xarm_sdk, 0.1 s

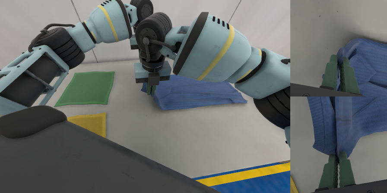R 449 105 955, 0 -1 -100, 49 -87 1, 5. L 641 221 955, 0 -1 -100, 50 -86 1, 7. Base. Head 22 52. Camera 199 29 1255, 57 23 -79, 38 -93 0
right.set_servo_cartesian([449.3, 105.4, 954.6, 179.7, 0.1, 29.5])
right.set_gripper_position(41)
left.set_servo_cartesian([640.8, 221.3, 955.4, 179.5, 0.0, 30.1])
left.set_gripper_position(54)
base.move(0.0, 0.0, 0.0)
head.move(22.0, 52.1)

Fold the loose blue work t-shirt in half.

right.set_servo_cartesian([449.5, 105.0, 954.5, 179.8, 0.2, 29.5])
right.set_gripper_position(0)
left.set_servo_cartesian([641.3, 220.7, 955.3, 179.6, 0.0, 30.1])
left.set_gripper_position(50)
base.move(9.3, -15.5, 0.0)
